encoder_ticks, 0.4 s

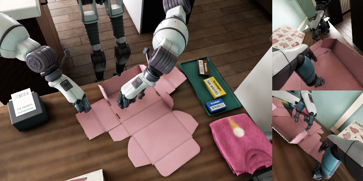R joints 51 69 -68 109 40 -33 36, 614 -332 30, 10 3 -99, 93 36 10, 25, tips 24 26 134, 25 90 135, 9 54 92. L joints 52 11 -46 79 59 -73 -40, 686 -120 44, 0 0 -100, -15 99 0, 47, tips 22 -12 154, 21 -104 155, 9 -54 93. Torso joints 550. Base. Camera 1097 -327 835, -48 26 -84, 42 91 4
2623,2834,1273,3289,2499,1677,2455,25,24,26,134,25,90,135,9,54,92,2641,2170,1529,2949,2717,1215,1589,47,22,-12,154,21,-104,155,9,-54,93,550,0,0,2048

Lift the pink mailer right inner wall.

2621,2834,1273,3289,2496,1677,2456,25,24,26,133,25,90,135,9,54,93,2640,2169,1528,2948,2716,1217,1589,47,22,-12,154,21,-104,154,9,-54,93,550,0,0,2048
